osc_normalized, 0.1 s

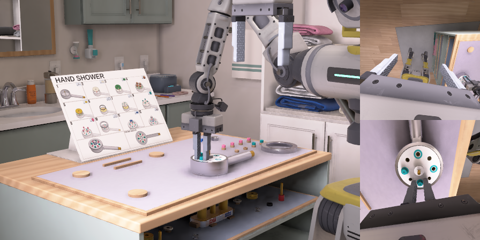R 177 -454 63, 0 0 -100, -40 92 0, 18. L 401 44 378, 0 0 -100, 0 -100 0, 110. Base. Camera 1066 803 442, -54 -83 -18, -84 54 0

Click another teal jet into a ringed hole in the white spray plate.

[-0.005, 0.003, 0.044, 0.000, 0.000, 0.000, 0.68, 0.000, 0.000, 0.000, 0.000, 0.000, 0.000, -1.00, 0.000, 0.000, 0.000]
